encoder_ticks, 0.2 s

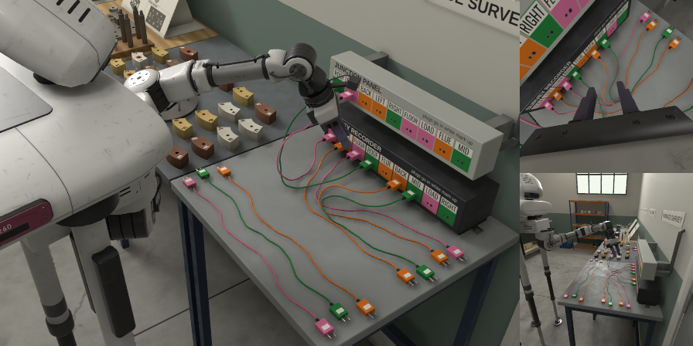R joints -53 96 73 107 -94 -75 -12, 785 -77 200, 37 -35 -86, -70 -72 0, 38. Torso joints 618. Base. Camera -122 -757 941, 54 58 -60, 73 -68 0
1440,3135,2873,3264,974,1193,1917,38,618,0,0,2048

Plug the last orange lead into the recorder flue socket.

1464,3124,2878,3314,962,1199,1935,38,616,0,0,2048
